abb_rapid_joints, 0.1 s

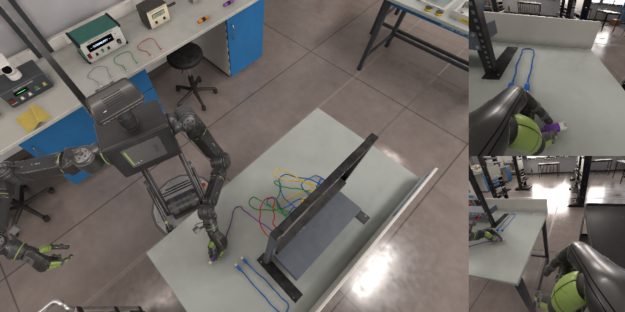R joints 85 108 -82 103 137 -65 -11, 330 -421 285, -12 62 -77, 98 18 -1, 15, tips 15 26 124, 15 67 125, 7 44 74, -10 40 66, -21 39 60. L joints 20 17 -37 97 -4 -58 92, 554 71 28, 36 -54 -76, -83 -56 0, 2, tips 15 -34 125, 16 -57 126, 7 -45 63, -10 -43 56, -22 -41 51. Torso joints 447. Base. Camera 807 139 1322, -47 17 -87, 44 90 -6
T_ROB_R: MoveAbsJ [85.1,107.9,-82.4,103.1,137.4,-65.4,-10.8], vmax, fine, tool0;
T_ROB_R: g_MoveTo 14.8;
T_ROB_R: Set_thumb [15.4,25.8,123.8];
T_ROB_R: Set_index [15.4,67.5,125.2];
T_ROB_R: Set_middle [6.5,43.7,74.0];
T_ROB_R: Set_ring [-9.7,40.0,66.1];
T_ROB_R: Set_little [-21.2,38.9,59.9];
T_ROB_L: MoveAbsJ [19.6,17.4,-37.1,97.4,-3.6,-58.0,91.9], vmax, fine, tool0;
T_ROB_L: g_MoveTo 2.4;
T_ROB_L: Set_thumb [14.9,-33.9,124.6];
T_ROB_L: Set_index [15.8,-57.5,126.0];
T_ROB_L: Set_middle [6.7,-45.0,62.8];
T_ROB_L: Set_ring [-9.9,-43.1,56.1];
T_ROB_L: Set_little [-22.1,-41.4,51.1];
Set_torso [447.3];
Set_base [0.0,0.0,0.0];

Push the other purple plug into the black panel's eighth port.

T_ROB_R: g_MoveTo 14.7;
T_ROB_R: Set_thumb [15.2,25.8,123.8];
T_ROB_R: Set_index [15.3,67.2,125.1];
T_ROB_R: Set_middle [6.4,43.7,73.7];
T_ROB_R: Set_ring [-9.7,40.1,66.3];
T_ROB_R: Set_little [-20.4,39.3,59.5];
T_ROB_L: MoveAbsJ [19.6,17.4,-37.1,97.4,-3.5,-57.9,91.9], vmax, fine, tool0;
T_ROB_L: g_MoveTo 0.0;
T_ROB_L: Set_thumb [16.4,-48.0,120.1];
T_ROB_L: Set_index [18.1,-43.2,120.8];
T_ROB_L: Set_middle [6.7,-45.1,63.1];
T_ROB_L: Set_ring [-10.0,-43.3,56.0];
T_ROB_L: Set_little [-21.4,-41.4,51.9];
Set_base [0.0,0.2,0.0];
